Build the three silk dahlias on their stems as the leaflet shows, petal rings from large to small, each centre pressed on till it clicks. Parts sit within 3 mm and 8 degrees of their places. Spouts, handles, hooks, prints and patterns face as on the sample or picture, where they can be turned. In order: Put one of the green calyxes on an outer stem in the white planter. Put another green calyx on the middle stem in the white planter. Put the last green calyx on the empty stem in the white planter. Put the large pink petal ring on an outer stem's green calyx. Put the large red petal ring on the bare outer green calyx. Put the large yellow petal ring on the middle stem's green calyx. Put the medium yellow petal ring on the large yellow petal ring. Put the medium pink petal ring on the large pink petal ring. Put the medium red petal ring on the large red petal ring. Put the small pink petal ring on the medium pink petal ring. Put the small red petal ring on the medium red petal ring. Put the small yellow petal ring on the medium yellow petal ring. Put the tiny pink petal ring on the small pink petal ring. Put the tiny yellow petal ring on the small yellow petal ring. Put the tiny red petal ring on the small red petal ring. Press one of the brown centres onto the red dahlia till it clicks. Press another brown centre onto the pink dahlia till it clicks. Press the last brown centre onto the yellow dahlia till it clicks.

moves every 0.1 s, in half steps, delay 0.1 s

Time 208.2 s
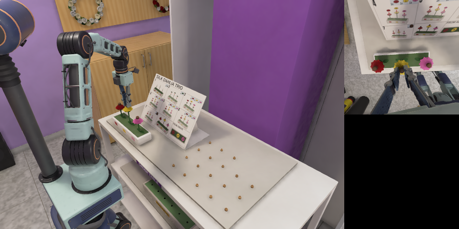C532 R432655531499600500578501437016e418553450

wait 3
R502498501
hold
hold
R500498500501500498512
hold
R500498500
R500500500
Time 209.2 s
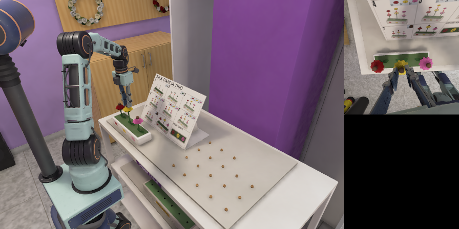C532 R432655531500600500578500437028e417553450

R500490500
R500474500
R499452496
R497430489
R494420476
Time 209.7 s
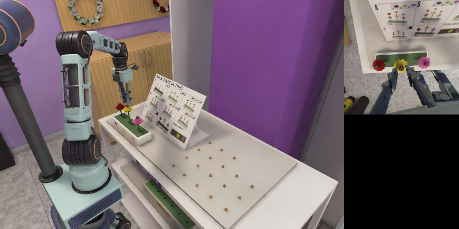C532 R432651531500600500578500437028e418552448

R492424462
R493438457
R494458461
R495478474
R497492489
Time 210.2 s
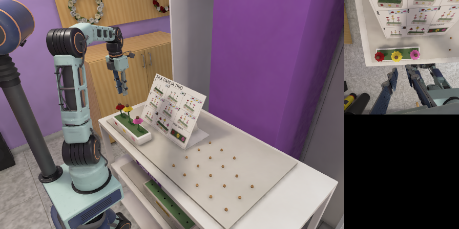C532 R430631522500600501578501437028e418547435

hold
hold
hold
hold
hold
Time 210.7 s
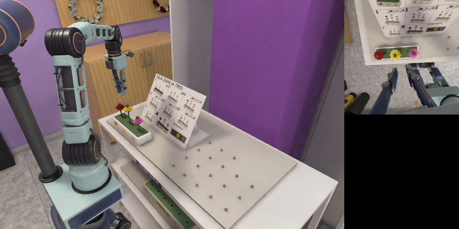C532 R430630520500600500578500437028e417546433

hold
hold
hold
hold
hold
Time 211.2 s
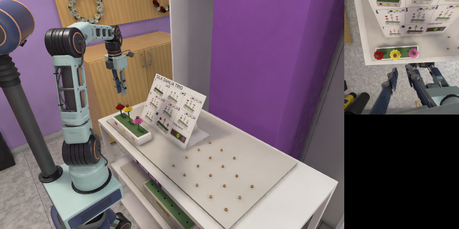C532 R430630520500600500578500437028e417546433

done
